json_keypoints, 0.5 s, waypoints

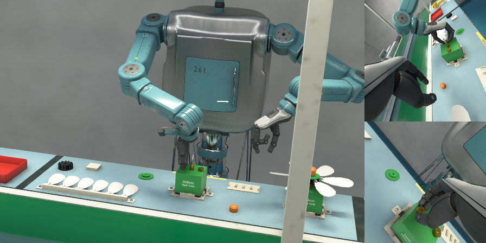R 370 -36 102, 0 0 -100, -98 -20 0, 17, tips 15 29 124, 24 62 125, 6 61 125. L 407 232 203, 1 0 -100, -47 88 0, 16, tips 15 -25 124, 16 -68 125, 7 -44 74. Base. Camera 2046 339 810, -93 -21 -31, -24 97 5
{"right": {"points": [370.2, -36.4, 221.8, 388.7, -32.1, 101.8, 352.1, -39.6, 101.7], "thumb": [15.2, 29.5, 123.8], "index": [23.8, 62.5, 124.6], "middle": [6.2, 61.4, 124.7]}, "left": {"points": [406.2, 231.4, 323.4, 398.8, 247.2, 203.3, 415.5, 215.8, 203.4], "thumb": [15.3, -25.3, 124.1], "index": [15.5, -67.9, 125.5], "middle": [6.7, -43.9, 74.1]}, "base": [0.0, 0.0, 0.000]}

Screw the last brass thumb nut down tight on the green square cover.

{"right": {"points": [371.4, -36.4, 222.6, 381.5, -20.5, 102.7, 361.2, -51.7, 102.6], "thumb": [15.2, 29.8, 123.7], "index": [23.7, 62.0, 124.7], "middle": [6.2, 60.9, 124.7]}, "left": {"points": [405.3, 232.5, 323.6, 397.8, 247.2, 203.5, 414.4, 216.4, 203.8], "thumb": [15.9, -24.5, 124.1], "index": [15.5, -67.7, 125.5], "middle": [6.6, -44.0, 74.2]}, "base": [-0.3, 0.0, 0.000]}
